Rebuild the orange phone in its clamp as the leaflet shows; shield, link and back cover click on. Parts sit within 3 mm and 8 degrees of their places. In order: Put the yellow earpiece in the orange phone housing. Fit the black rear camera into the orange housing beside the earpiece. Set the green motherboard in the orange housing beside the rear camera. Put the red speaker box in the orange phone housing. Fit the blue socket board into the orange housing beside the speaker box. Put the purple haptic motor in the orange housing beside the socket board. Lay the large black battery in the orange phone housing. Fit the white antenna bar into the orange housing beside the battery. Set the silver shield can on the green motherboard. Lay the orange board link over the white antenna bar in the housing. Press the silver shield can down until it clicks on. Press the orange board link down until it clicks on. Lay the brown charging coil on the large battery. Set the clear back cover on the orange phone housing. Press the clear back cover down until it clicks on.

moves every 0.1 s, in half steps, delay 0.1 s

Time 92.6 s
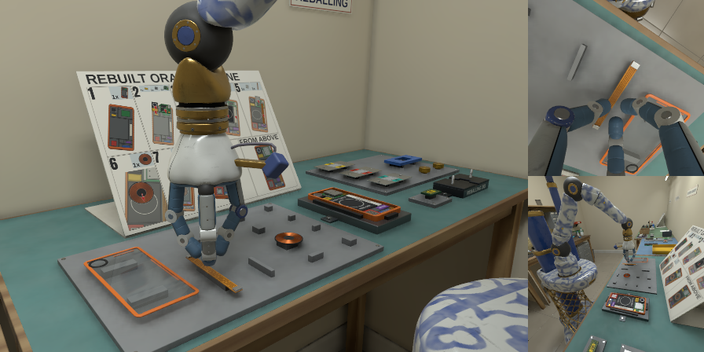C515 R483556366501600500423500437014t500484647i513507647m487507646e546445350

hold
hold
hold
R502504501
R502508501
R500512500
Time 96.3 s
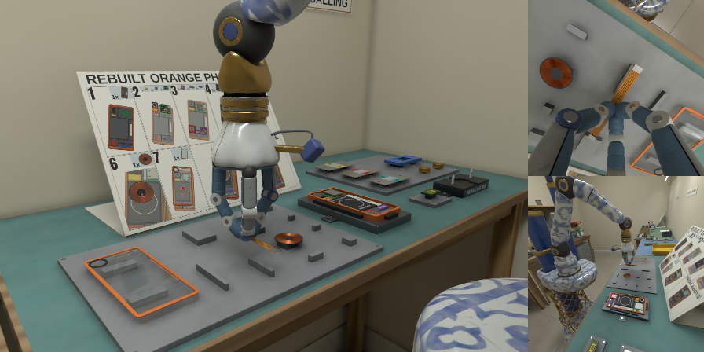C515 R496554381500600500423500436000t500491647i505504647m493504646e554442352

R573500576
R572498575
R572498578
R572500578
R573500576e518504520
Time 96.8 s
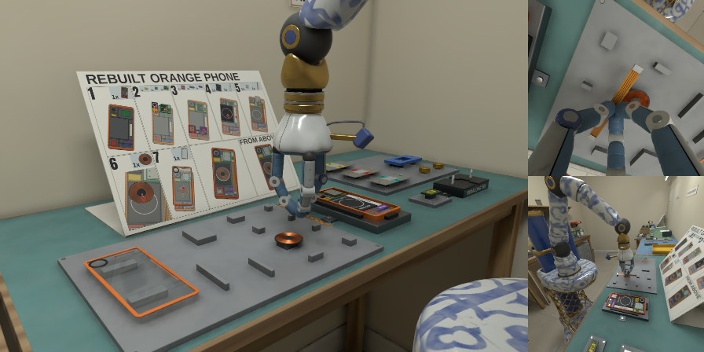C515 R519554405499600499423499436000t500491647i505504647m493504646e565442359

R573500576
R573500576
R573500576
R572500575
R567500570
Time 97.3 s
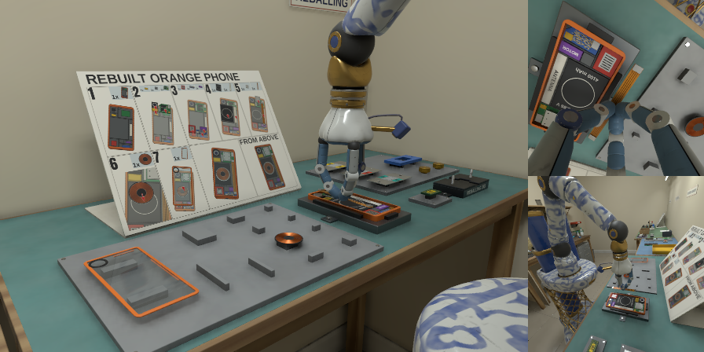C515 R537554424499600499423499436000t500491647i505504647m493504646e570444366

R560502564
R542508546
R526514527
R512514512
R503510502
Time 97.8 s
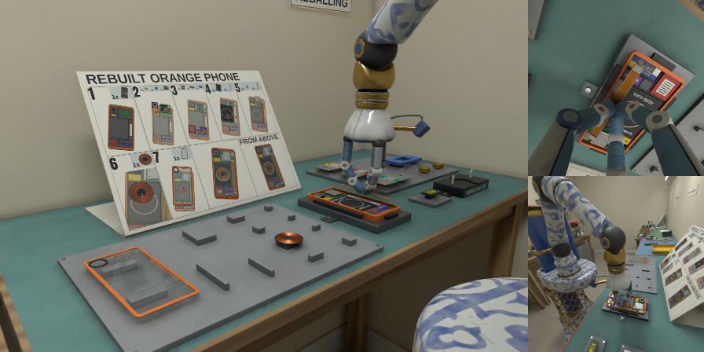C515 R549556437499600499423499437000t500491647i505504647m493504646e574448374

hold
hold
hold
R497504501500498500500
R497506501
R498506499500498500500
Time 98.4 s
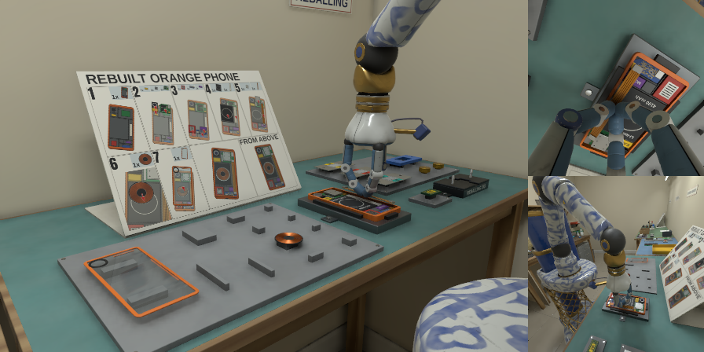C515 R549557438499600500423499436000t500491647i505504647m493504646e574449375

R498504499
R500502500
hold
R500500500
hold
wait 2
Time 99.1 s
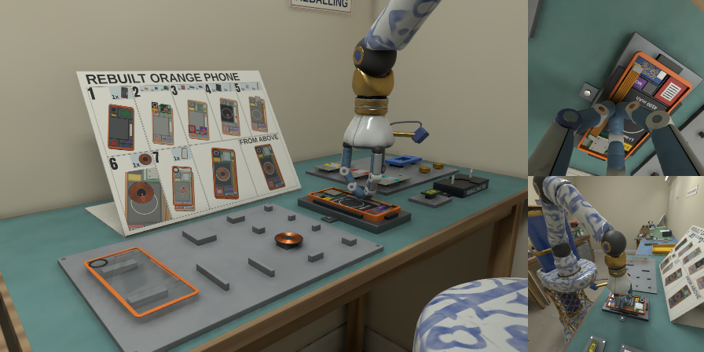C515 R548558437499600500424499435000t500491647i505504647m493504646e574449376

hold
R503500499
Rt500504498i496497497m503498498
Rt500498499i503501499m497501500
Rt500493499i508504499m493504500
Ri508504500
hold
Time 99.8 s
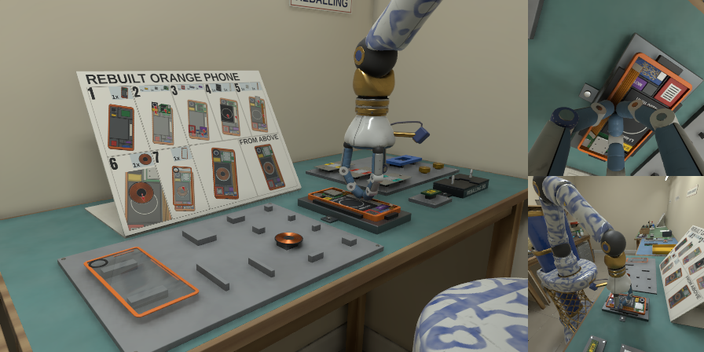C515 R549558437499600500424499435011t500485646i511506646m488507646e574449375

hold
hold
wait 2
R500494500
R499486502500502500500
R487478511
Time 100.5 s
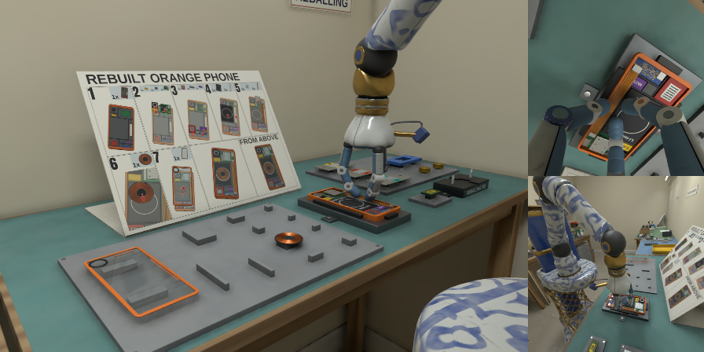C515 R549558437500600500424499435016t500484646i514508646m486508646e574449375

R473476521
R456482539
R445490549
R452496541
R467498527
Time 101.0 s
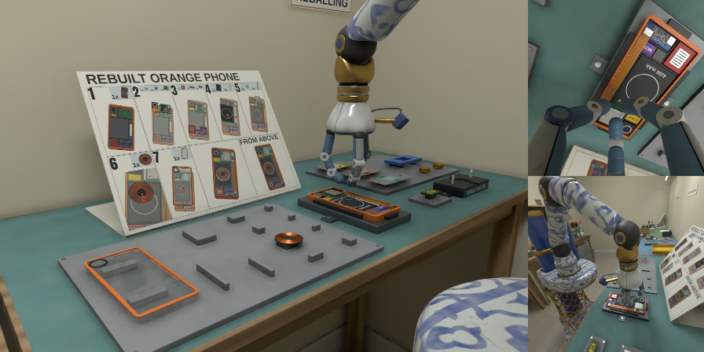C515 R540553445500600499423499436016t500484646i514508646m486508646e570453380

R485500514
R495500504
hold
hold
hold
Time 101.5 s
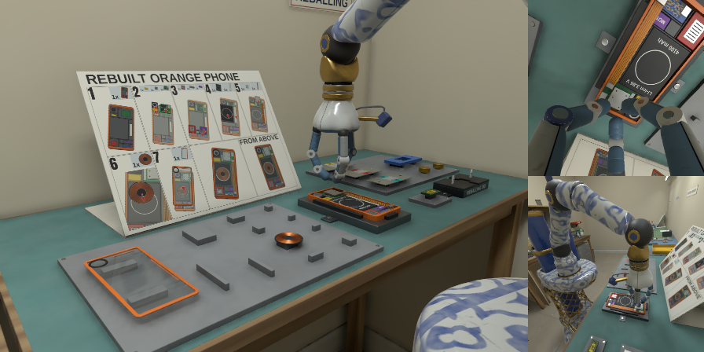C515 R535553449500600500423499436016t500484646i514508646m486508646e568457382

Rt500507501i500501502m500500502
Rt500523498i499502506m500500505
Rt500539490i499503508m500499507
Rt500539485i498503506m495502507
Rm502498503
Ri496499500
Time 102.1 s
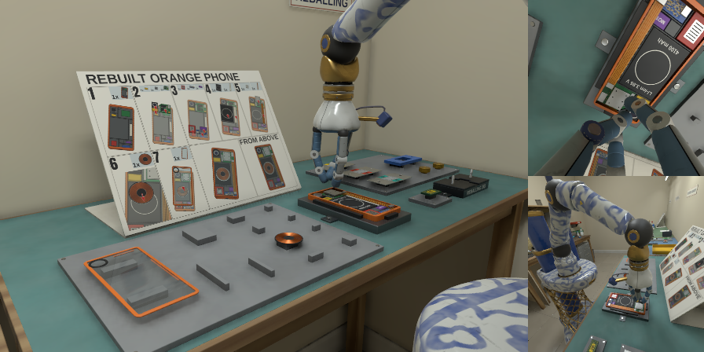C515 R535553449499600500423499436022t500519640i515512655m483509654e568457382

Rt500505496i499500500m502499500
Rt500498501i498498497m502499498
Rt500490506i497496486m504498486
Rt500477513i499495468m502500467
Rt500475512i507500460m498502459
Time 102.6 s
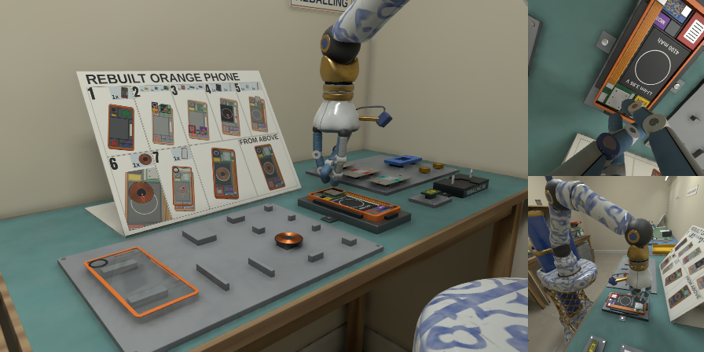C515 R535553449499600500423499436019t500528634i509509651m488506651e568457382

Rt500482508i510504468m492505471
Rt500486507m496504481
Rt500490505i503503496m497503496
Rt500494502i501501498m498502497
R500500500501500498500t500496501m499501498
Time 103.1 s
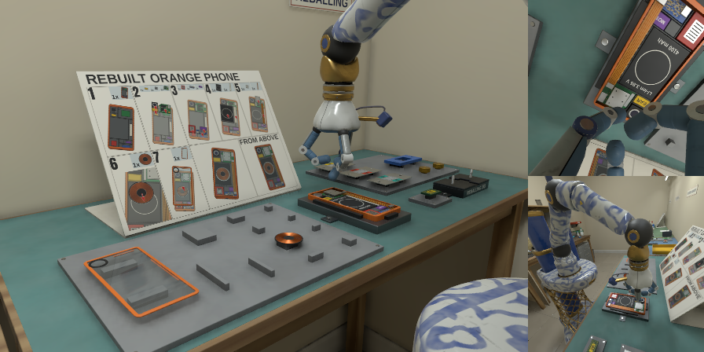C515 R535553449499600500423499436011t500504645i516509610m484509610e568457382

R499504497507500492500t500499500
R496508495511500486500
R494512494516500481500
R493516496518500478500
R494512494517500480500
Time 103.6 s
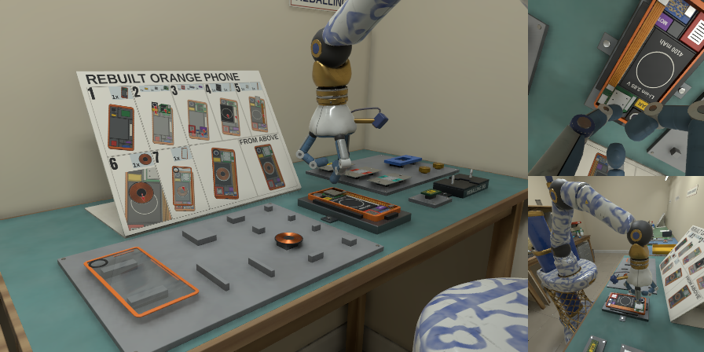C515 R535555448509599508424512436009t500500647i516510608m483510608e563455380

R493510496515500483500
R498510499
R500510500502500497500
R503508502
R502508501
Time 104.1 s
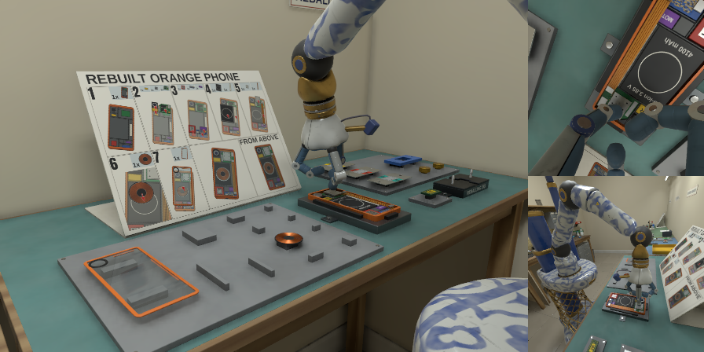C515 R534558448521596517426527439009t500500647i516510608m483510608e556456377

R502510501
R502510501
R502512501
R502516501
R502518501t500498501
